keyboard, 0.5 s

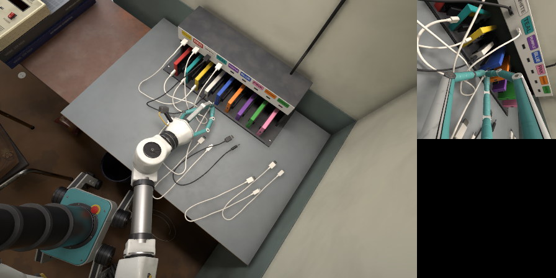R 73 790 371, 60 38 70, 78 -48 -41, 1, tips 0 -10 198, 3 1 197, -6 4 199. Base. Camera 841, 8 95 31, 100 -8 0

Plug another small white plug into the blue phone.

> d2 w4 i3 e2 l1 x1
